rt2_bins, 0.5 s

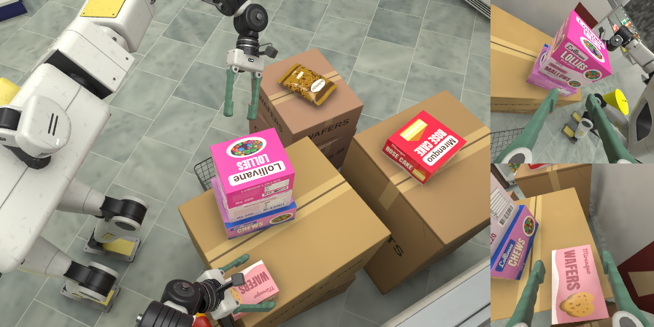R 676 -22 602, 51 51 -70, 70 -71 -1, 118. L 524 370 753, 11 -83 -55, -71 -45 54, 60. Camera 747 -254 1582, -17 49 -86, 96 28 -3

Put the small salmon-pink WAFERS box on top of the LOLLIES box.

0 118 116 108 126 129 128 13 128 128 128 128 128 128 132
